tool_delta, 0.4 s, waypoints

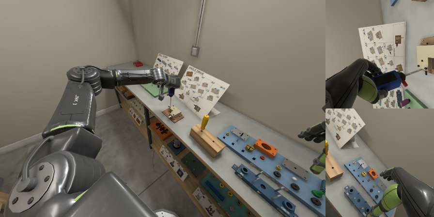R 408 283 155, 0 100 0, 58 0 81, 96, tips 15 -12 123, 21 106 124, 4 106 125, -13 107 122, -28 104 102. L 63 360 658, -8 62 78, -100 -4 -7, 36, tips 15 -20 124, 21 -70 125, 5 -70 125, -12 -69 122, -27 -68 109. Base. Head 36 40. Camera 597, 0 64 77, 100 0 0

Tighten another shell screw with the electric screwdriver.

R500500500t500500500 L503501500500500500485t499459485i499522493m500511497r500506499l500503500 B500500500 E501500
